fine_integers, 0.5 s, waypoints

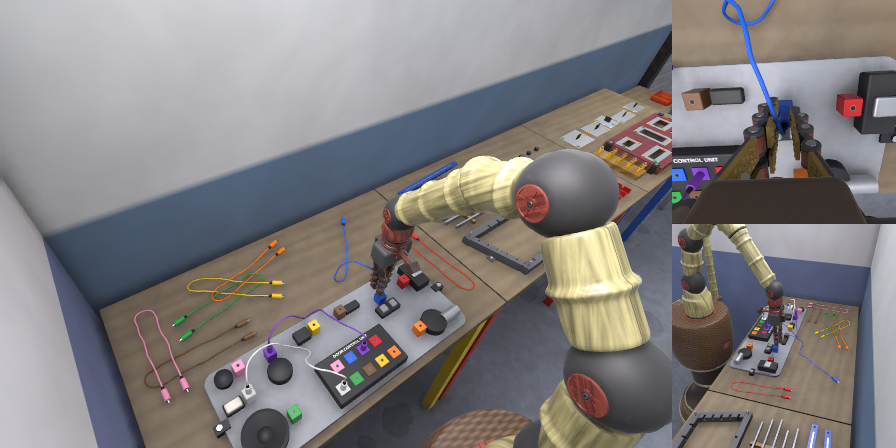R 556 5 902, 3 2 -100, 23 -97 -1, 12. Base. Camera 31 411 1755, 64 -31 -70, -38 -92 6
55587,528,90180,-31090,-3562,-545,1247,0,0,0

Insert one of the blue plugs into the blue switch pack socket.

55486,535,88426,-31093,-3563,-558,692,25,5,0
